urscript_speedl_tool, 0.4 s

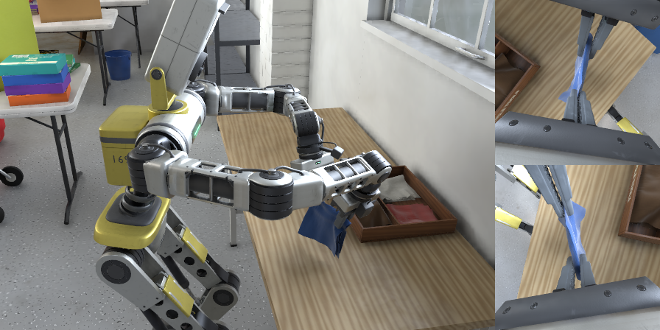R 238 713 1041, -22 92 31, 82 0 57, 11. L 187 693 1115, 18 95 -25, -82 1 -57, 3. Base. Camera 866, 0 47 89, 100 0 0

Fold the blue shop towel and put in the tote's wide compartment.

speedl(in_tool([0.067, 0.020, -0.027, -0.21, -0.01, 0.51]), a=5) # right
rq_move(242) # right
speedl(in_tool([-0.032, -0.069, -0.061, -0.17, -0.06, 0.52]), a=5) # left
rq_move(255) # left
set_base([0.000, 0.000, 0.000])
